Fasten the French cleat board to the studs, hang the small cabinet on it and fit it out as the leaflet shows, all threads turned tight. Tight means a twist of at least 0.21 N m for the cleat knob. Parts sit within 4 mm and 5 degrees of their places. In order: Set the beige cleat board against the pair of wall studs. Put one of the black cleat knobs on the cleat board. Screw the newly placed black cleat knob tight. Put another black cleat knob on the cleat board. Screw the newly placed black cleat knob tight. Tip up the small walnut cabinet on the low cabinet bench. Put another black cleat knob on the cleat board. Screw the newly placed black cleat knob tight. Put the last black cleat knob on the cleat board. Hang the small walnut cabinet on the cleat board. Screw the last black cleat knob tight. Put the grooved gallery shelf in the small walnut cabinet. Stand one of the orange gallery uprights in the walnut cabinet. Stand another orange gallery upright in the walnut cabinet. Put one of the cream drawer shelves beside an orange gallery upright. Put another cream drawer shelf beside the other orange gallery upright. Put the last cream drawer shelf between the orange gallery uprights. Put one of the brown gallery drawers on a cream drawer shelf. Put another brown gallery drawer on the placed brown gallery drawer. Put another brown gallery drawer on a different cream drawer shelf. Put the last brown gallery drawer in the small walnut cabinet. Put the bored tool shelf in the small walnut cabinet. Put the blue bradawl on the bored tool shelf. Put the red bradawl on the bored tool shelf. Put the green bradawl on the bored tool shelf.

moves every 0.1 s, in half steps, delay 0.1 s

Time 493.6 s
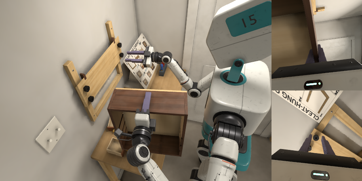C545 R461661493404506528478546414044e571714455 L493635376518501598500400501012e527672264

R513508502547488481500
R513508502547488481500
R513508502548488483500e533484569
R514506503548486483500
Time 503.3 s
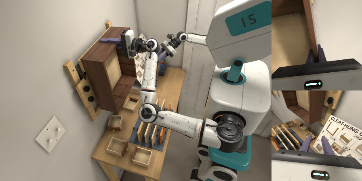C545 R501683497419553474469500595044e628671512 L438605445406500534500400500012e493653365

L503502501e499502498
L503504498
L505506497
L503506498
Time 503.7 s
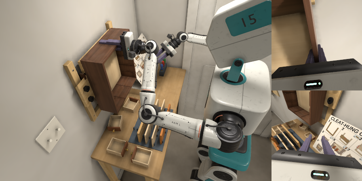C545 R501683497419553474469500595044e628670512 L437607445406500534500400500012e493655365

L504502500
L503500498
L503500498
L503498498
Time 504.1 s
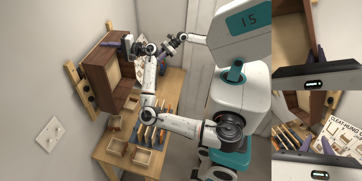C545 R501684497419553474469500595044e628670512 L437610445406500534500400500012e493657364

hold
L504496500499500503500
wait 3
L503500498500500500523
hold
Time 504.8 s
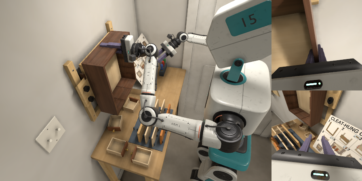C545 R501683497419553474469500595044e628670512 L437611445406500533500400500012e493657364

hold
hold
hold
hold
L500508500
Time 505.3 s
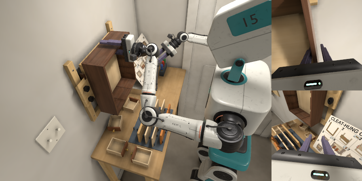C545 R502683496419553474469500595044e628670512 L438610445406499534501400499035e493657364

L510504497
L522502494
L533502489
L545502485e499502498
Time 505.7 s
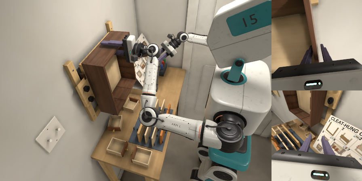C545 R502683497419553474469500595044e628670512 L440611444406499534501400500035e493658364

L551500481e499500498
L556500480e501502502
L559502481e503504505
L554502481e504502507
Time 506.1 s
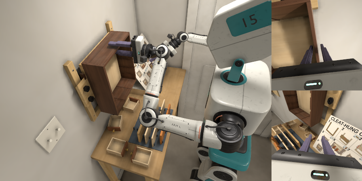C545 R502683497419553474469500595044e628671512 L451611440406499534501400500035e493659364

L548500483e504500507
L537500487e501494506
L525500492e500494504
L513498494e503498505
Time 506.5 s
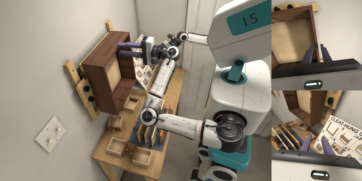C545 R502683497419553474469500595044e628670512 L461611437406499534501400500035e493659365

hold
hold
hold
hold
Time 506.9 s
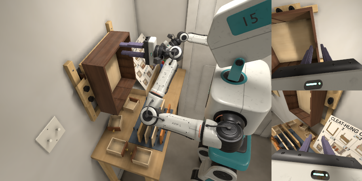C545 R502683497419553474469500595044e628670512 L463611436406500534500400500035e494659365

hold
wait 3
L498502501
L497504502
hold
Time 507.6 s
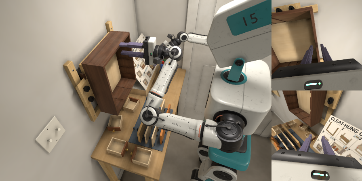C545 R502683497419553474469500595044e628670512 L463611436406500533500400500035e494659365

hold
hold
B496500504
B485500514
R502498499 B475499524
